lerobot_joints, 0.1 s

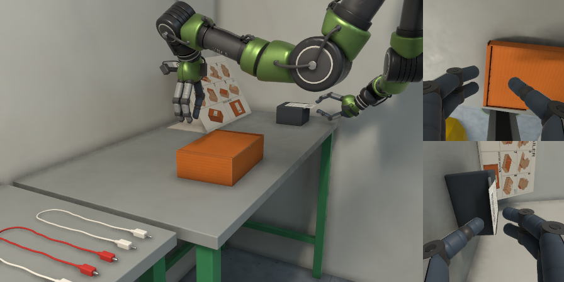R joints 80 6 72 47 -70 -88, 369 -636 79, 99 -10 -8, 8 -1 100, 24, tips 0 -21 145, 12 20 147, -12 20 147. L joints -7 23 87 38 -102 105, 596 96 173, 2 5 -100, -4 -100 -5, 37, tips 0 28 145, 12 -26 146, -12 -26 147. Torso joints 710. Base. Camera 153 983 387, 38 -88 -28, -92 -40 -1
{"right_j1.pos": 79.7, "right_j2.pos": 5.6, "right_j3.pos": 71.6, "right_j4.pos": 46.8, "right_j5.pos": -69.8, "right_j6.pos": -88.2, "right_grip.pos": 19, "right_thumb_x.pos": 0.0, "right_thumb_y.pos": -21.0, "right_thumb_z.pos": 145.3, "right_index_x.pos": 11.5, "right_index_y.pos": 19.8, "right_index_z.pos": 146.7, "right_middle_x.pos": -11.5, "right_middle_y.pos": 19.7, "right_middle_z.pos": 146.8, "left_j1.pos": -7.0, "left_j2.pos": 23.0, "left_j3.pos": 86.5, "left_j4.pos": 38.2, "left_j5.pos": -101.8, "left_j6.pos": 105.2, "left_grip.pos": 29, "left_thumb_x.pos": 0.0, "left_thumb_y.pos": 27.6, "left_thumb_z.pos": 145.3, "left_index_x.pos": 11.5, "left_index_y.pos": -26.3, "left_index_z.pos": 146.3, "left_middle_x.pos": -11.5, "left_middle_y.pos": -26.0, "left_middle_z.pos": 146.7, "t1.pos": 709.7, "forward.pos": 0.0, "left.pos": 0.0, "turn_left.pos": 0.0}

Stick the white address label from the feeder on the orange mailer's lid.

{"right_j1.pos": 76.2, "right_j2.pos": 6.7, "right_j3.pos": 70.0, "right_j4.pos": 46.7, "right_j5.pos": -67.0, "right_j6.pos": -85.8, "right_grip.pos": 19, "right_thumb_x.pos": 0.0, "right_thumb_y.pos": -21.2, "right_thumb_z.pos": 145.3, "right_index_x.pos": 11.5, "right_index_y.pos": 20.3, "right_index_z.pos": 146.0, "right_middle_x.pos": -11.5, "right_middle_y.pos": 19.6, "right_middle_z.pos": 146.9, "left_j1.pos": -7.0, "left_j2.pos": 23.0, "left_j3.pos": 86.6, "left_j4.pos": 38.2, "left_j5.pos": -101.8, "left_j6.pos": 105.3, "left_grip.pos": 29, "left_thumb_x.pos": 0.0, "left_thumb_y.pos": 27.2, "left_thumb_z.pos": 144.9, "left_index_x.pos": 11.5, "left_index_y.pos": -26.7, "left_index_z.pos": 146.4, "left_middle_x.pos": -11.5, "left_middle_y.pos": -26.9, "left_middle_z.pos": 146.5, "t1.pos": 709.7, "forward.pos": 0.1, "left.pos": 0.0, "turn_left.pos": 0.0}
